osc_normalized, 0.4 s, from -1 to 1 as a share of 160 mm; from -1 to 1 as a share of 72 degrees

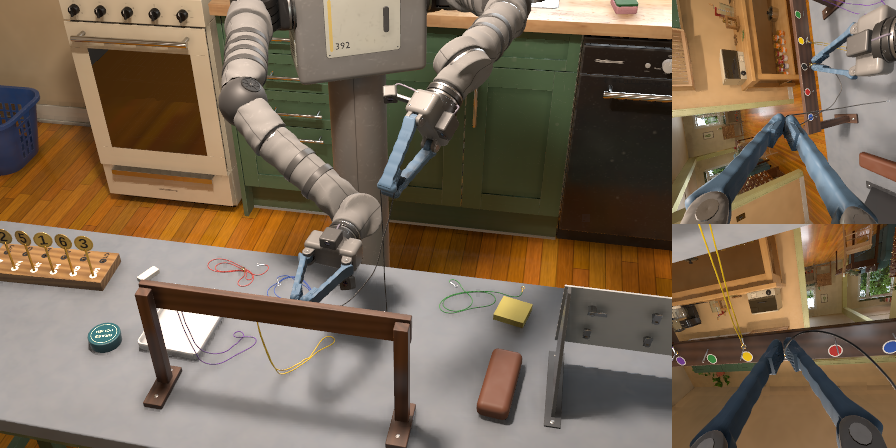R 851 -271 1019, 83 -56 -4, 56 83 0, 1. L 820 -106 1203, 57 -65 -50, -26 43 -86, 0. Camera 1907 -356 1965, -79 12 -60, 18 98 -5

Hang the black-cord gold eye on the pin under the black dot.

[0.052, -0.025, -0.044, 0.000, 0.000, 0.000, 0.99, 0.000, 0.000, 0.000, 0.000, 0.000, 0.000, 1.00]
